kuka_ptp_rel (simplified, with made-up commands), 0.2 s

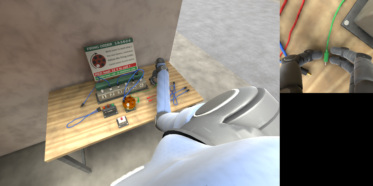R joints 22 13 41 76 -14 -105 -44, 687 -711 2, -2 6 -100, 97 24 0, 20, tips 0 -22 158, 15 21 160, -15 21 159. Torso joints 938. Base. Head -38 50. Camera 116 -55 899, 50 -40 -77, -62 -78 0

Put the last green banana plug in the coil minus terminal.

GRIP(20.8)
